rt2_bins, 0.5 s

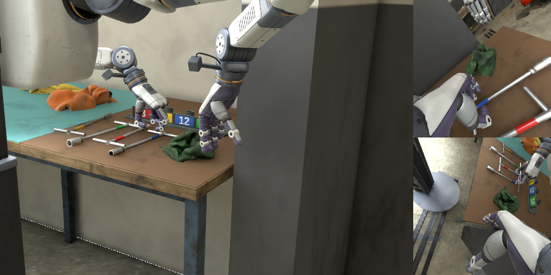R 287 -328 102, -13 -37 -92, 35 85 -39, 96, tips 15 -12 123, 21 106 124, 4 106 125, -13 107 122, -28 104 102. L 481 5 28, 0 0 -100, -1 100 0, 20, tips 16 -22 106, 17 -72 108, 6 -44 74, -10 -40 66, -22 -39 59. Camera -650 -815 439, 83 47 -29, 50 -87 3

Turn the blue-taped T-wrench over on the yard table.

0 128 128 128 128 128 128 0 128 128 128 128 128 128 128 128 128 128 128 128 128 128 128 128 126 125 128 128 126 201 128 128 128 128 128 128 128 128 128 128 128 128 128 128 128
